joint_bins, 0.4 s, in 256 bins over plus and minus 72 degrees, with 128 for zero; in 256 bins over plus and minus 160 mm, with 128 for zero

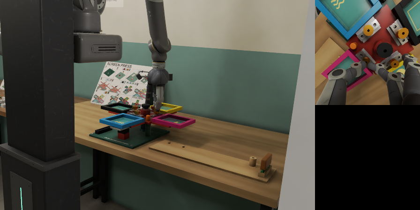R joints -7 51 -1 111 -4 21 -48, 542 47 938, 0 -1 -100, 68 74 0, 3, tips 0 -16 174, 30 102 173, 0 11 176, -30 99 174. Torso joints 975. Base. Camera -595 -775 1267, 79 57 -22, 59 -80 5

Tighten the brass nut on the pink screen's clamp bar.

115 129 113 128 163 131 184 0 128 128 128 128 123 130 128 128 128 128 127 129 128 128 128 128
